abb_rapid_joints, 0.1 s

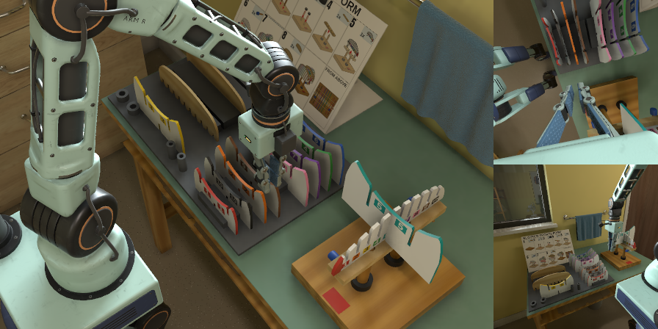R joints -20 11 -28 128 7 42 78, 381 -40 226, 0 -1 -100, 100 -1 0, 13. Torso joints 379. Base. Camera -65 -584 1195, 36 49 -80, 80 -60 -1
MoveAbsJ [-19.6,10.8,-27.9,128.4,7.0,42.2,77.7], vmax, fine, tool0;
g_MoveTo 13.0;
Set_torso [378.5];
Set_base [0.0,0.0,0.0];

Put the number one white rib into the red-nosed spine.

MoveAbsJ [-24.1,11.2,-25.2,133.6,8.0,36.6,83.6], vmax, fine, tool0;
